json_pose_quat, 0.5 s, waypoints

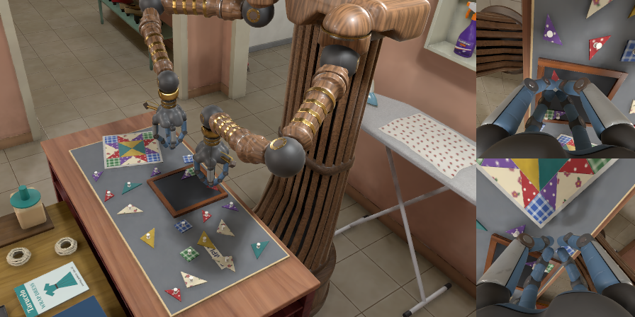R 495 -197 969, 0 0 -100, -98 22 0, 17, tips 0 -18 179, 18 0 179, 0 18 179, -18 0 179. L 454 77 955, 0 2 -100, 54 84 1, 5, tips 0 12 178, 12 0 178, 0 -13 179, -13 0 178. Base. Camera 1103 1229 2078, -44 -66 -61, -86 51 6
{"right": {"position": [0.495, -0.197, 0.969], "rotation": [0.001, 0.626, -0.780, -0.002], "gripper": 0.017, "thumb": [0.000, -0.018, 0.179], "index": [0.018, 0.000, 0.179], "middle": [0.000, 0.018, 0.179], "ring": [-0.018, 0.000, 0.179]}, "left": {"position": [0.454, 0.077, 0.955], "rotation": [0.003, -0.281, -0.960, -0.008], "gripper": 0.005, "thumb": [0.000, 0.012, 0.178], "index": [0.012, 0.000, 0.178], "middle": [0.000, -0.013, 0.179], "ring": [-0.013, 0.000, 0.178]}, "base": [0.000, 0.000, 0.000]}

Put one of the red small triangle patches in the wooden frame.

{"right": {"position": [0.497, -0.255, 0.971], "rotation": [0.002, 0.626, -0.780, -0.002], "index": [0.019, 0.000, 0.178], "middle": [0.000, 0.019, 0.179]}, "left": {"position": [0.464, -0.023, 0.956], "rotation": [0.000, -0.576, -0.818, -0.003], "gripper": 0.000, "thumb": [0.000, 0.001, 0.172], "index": [-0.004, 0.000, 0.169], "middle": [0.000, 0.003, 0.169], "ring": [0.003, 0.000, 0.169]}}
